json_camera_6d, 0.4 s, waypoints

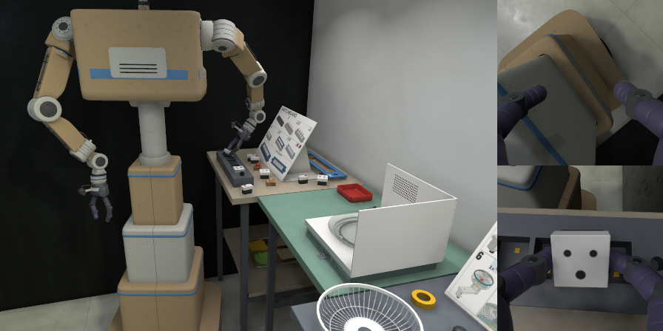R -98 -64 1772, -60 80 3, -30 -26 92, 38, tips 0 -26 146, 0 29 147. L -608 213 1456, 1 99 16, -85 -8 52, 58, tips 0 38 146, 0 -37 147. Base. Camera 1454, 1 -94 -34
{"right": {"position": [-0.098, -0.064, 1.772], "rotation": [-0.741, -0.546, -0.391, -0.295, -0.257, 0.920], "gripper": 0.038, "thumb": [0.000, -0.026, 0.146], "index": [0.000, 0.029, 0.147]}, "left": {"position": [-0.608, 0.213, 1.456], "rotation": [-0.527, 0.146, -0.838, -0.850, -0.077, 0.521], "gripper": 0.058, "thumb": [0.000, 0.038, 0.146], "index": [0.000, -0.037, 0.147]}, "base": [0.000, 0.000, 0.000]}

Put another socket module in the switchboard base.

{"right": {"position": [-0.097, -0.068, 1.771], "rotation": [-0.735, -0.550, -0.397, -0.295, -0.269, 0.917], "gripper": 0.022, "thumb": [0.000, 0.004, 0.133], "index": [0.000, -0.016, 0.125]}, "left": {"position": [-0.609, 0.214, 1.456], "rotation": [-0.527, 0.146, -0.837, -0.850, -0.078, 0.521], "gripper": 0.059, "thumb": [0.000, 0.037, 0.145], "index": [0.000, -0.038, 0.147]}, "base": [0.000, 0.000, 0.000]}
